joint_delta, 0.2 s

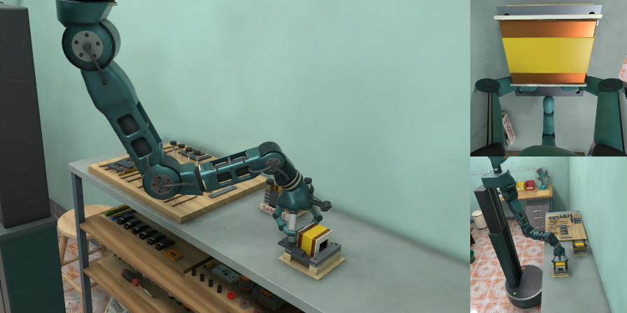R joints 34 19 90 6 -66 168, 488 -267 43, 3 -6 -100, -92 39 -5, 33, tips 0 -29 138, 26 15 137, -14 8 137. Torso joints 745. Base. Camera -315 -943 665, 61 71 -36, 77 -64 5

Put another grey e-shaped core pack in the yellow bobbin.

R499499500499501500486t500511493i489491492m508495495 B500500500
